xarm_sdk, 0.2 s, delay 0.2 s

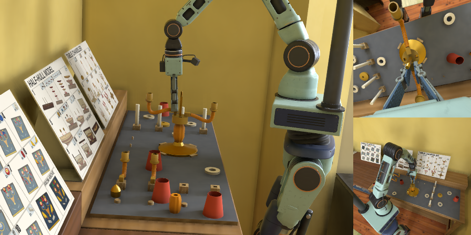R 462 19 988, -7 -5 -100, -26 96 -3, 13. Base. Camera 8 1759 1418, 24 -94 -26, -96 -26 6
arm.set_servo_cartesian([462.1, 18.6, 988.2, -178.3, -4.5, -164.8])
arm.set_gripper_position(79)
base.move(0.0, 0.0, 0.0)

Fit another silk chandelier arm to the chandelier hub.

arm.set_servo_cartesian([462.3, 18.6, 974.8, -178.3, -4.5, -164.8])
arm.set_gripper_position(43)
base.move(-0.2, -0.1, 0.0)
